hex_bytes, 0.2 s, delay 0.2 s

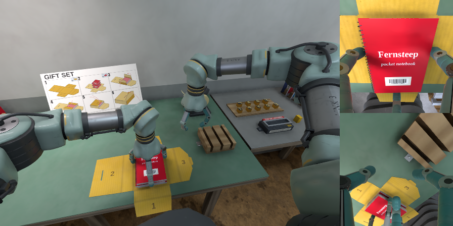R 90 433 473, 0 100 0, 35 0 -94, 72, tips 0 -52 147, 35 20 143, -34 20 142. L -77 519 328, 0 100 -5, 76 3 65, 125, tips 0 73 147, 61 -34 147, -60 -34 148. Base. Camera 553, 0 62 78, 100 0 0

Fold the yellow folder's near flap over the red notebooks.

800800800800800800A5380085F79E7D27E57C28277E97D28008008008008008000438007EC8008008008007F57EF7F4800800800
